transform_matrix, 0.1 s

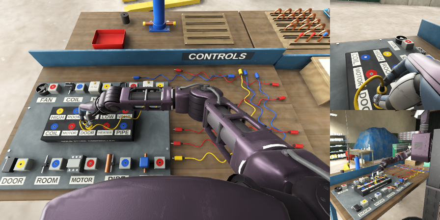R 337 298 84, -43 39 -81, 63 77 3, 4, tips 13 28 104, 14 51 105, 5 37 55, -8 36 49, -18 35 45. Base. Head 0 62. Camera 115 -1 606, 47 0 -88, 0 -100 0
matrix: -0.642 0.632 -0.434 0.337 0.500 0.774 0.388 0.298 0.581 0.032 -0.813 0.084; gripper: 0.004; thumb: 0.013 0.028 0.104; index: 0.014 0.051 0.105; middle: 0.005 0.037 0.055; ring: -0.008 0.036 0.049; little: -0.018 0.035 0.045
base: 0.000 0.000 0.000
head: -0.001 1.083

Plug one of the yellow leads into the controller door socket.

matrix: -0.637 0.632 -0.441 0.337 0.504 0.775 0.381 0.298 0.583 0.020 -0.812 0.083; gripper: 0.001; thumb: 0.014 0.047 0.097; index: 0.017 0.033 0.097; middle: 0.005 0.037 0.054; ring: -0.008 0.036 0.048; little: -0.018 0.035 0.044
head: 0.002 1.082
